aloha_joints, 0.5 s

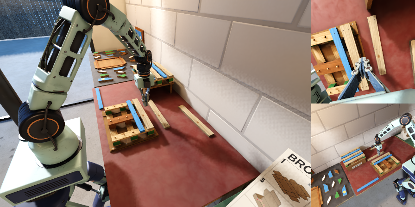R joints -15 32 20 106 -14 45 -48, 442 242 111, -1 0 -100, 100 0 -1, 0. Torso joints 352. Base. Camera 219 -451 630, 31 75 -59, 92 -39 -1
[-0.254, 0.558, 0.348, 1.844, -0.250, 0.789, -0.841, 0.00, 0.352, 0.000, 0.000, 0.000]

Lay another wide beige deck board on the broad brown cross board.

[-0.217, 0.731, 0.315, 1.616, -0.279, 0.841, -0.920, 0.42, 0.352, 0.000, 0.000, 0.000]
